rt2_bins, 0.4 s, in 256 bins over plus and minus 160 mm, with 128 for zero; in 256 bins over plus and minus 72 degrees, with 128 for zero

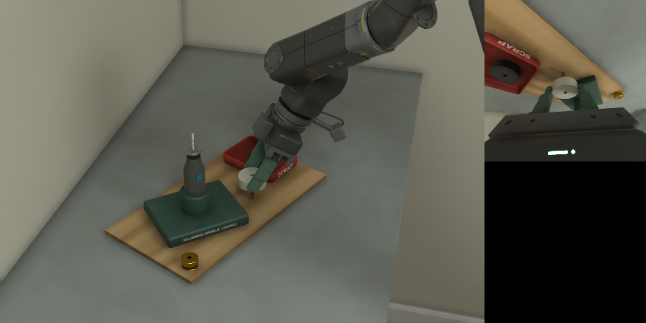R 598 -271 63, 45 16 -88, -33 94 0, 49. Camera 356 798 828, 20 -81 -56, -97 -24 0

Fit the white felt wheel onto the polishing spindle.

0 141 140 200 128 128 126 153
